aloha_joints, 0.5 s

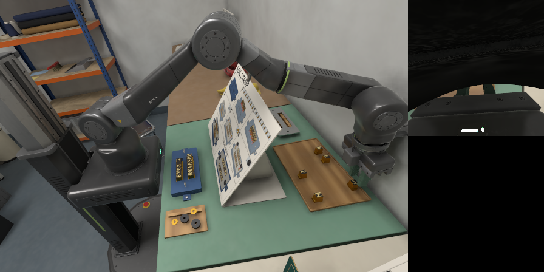R joints 15 69 38 2 66 -13, 765 -250 50, 14 0 -99, -5 -100 0, 26. Torso joints 444. Base. Camera 370 -568 541, -1 78 -62, 98 -10 -14
[0.263, 1.201, 0.659, 0.036, 1.144, -0.228, 0.24, 0.444, 0.000, 0.000, 0.000]

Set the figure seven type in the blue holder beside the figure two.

[0.262, 1.227, 0.663, 0.036, 1.114, -0.228, 0.24, 0.444, 0.000, 0.000, 0.000]
